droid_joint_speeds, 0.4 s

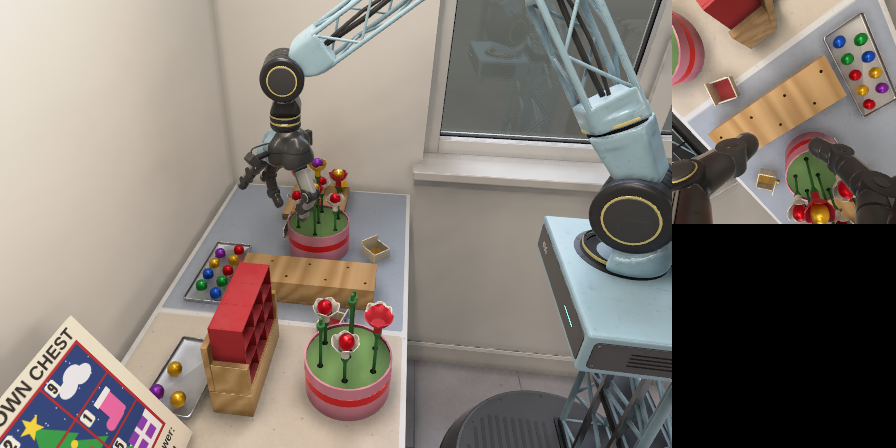R joints 30 30 32 101 -19 54 46, 711 -59 247, 0 0 -100, 81 -58 0, 52, tips 0 -39 176, 30 124 157, 0 36 178, -30 122 159. Torso joints 485. Base. Camera 473 820 786, 13 -83 -54, -99 -16 0

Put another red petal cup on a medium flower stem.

[-0.05, 0.30, -0.37, -0.46, 0.07, 0.07, 0.71, 0.66, 0.000, 0.000, 0.000, 0.000, 0.000, 0.000, 0.000, 0.000, 0.000, 0.000, 0.000, 0.000, -0.001, 0.000, 0.000, 0.000]
